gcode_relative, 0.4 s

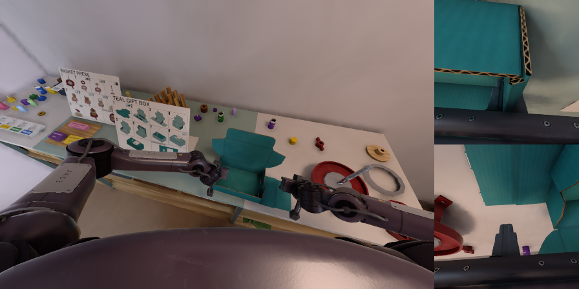R 361 -312 95, 55 -16 -82, 28 96 0, 0. L 459 -10 25, 53 -16 -83, 30 95 0, 9. Base. Head 0 54. Camera 128 -2 700, 58 0 -81, 0 -100 0

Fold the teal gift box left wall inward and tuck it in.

T1 G91 G1 X-0.5 Y0.0 Z0.3
T2 G91 G1 X-0.9 Y-0.1 Z2.6 A0.0 B0.0 C0.0 S13.4
